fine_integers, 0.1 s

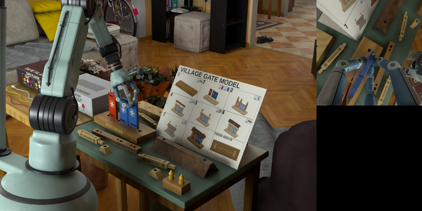R 417 59 136, -1 -46 -89, -98 20 -9, 9, tips 0 -16 147, 9 7 145, -8 7 144. Base. Camera -877 -978 812, 76 53 -38, 57 -82 -1
41665,5865,13582,17417,-21809,5199,922,0,-1572,14663,850,730,14455,-806,733,14445,0,0,0

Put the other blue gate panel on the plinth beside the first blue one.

41665,5865,13082,17419,-21809,5199,0,0,-764,14254,414,255,14184,-384,271,14175,-9,-2,0
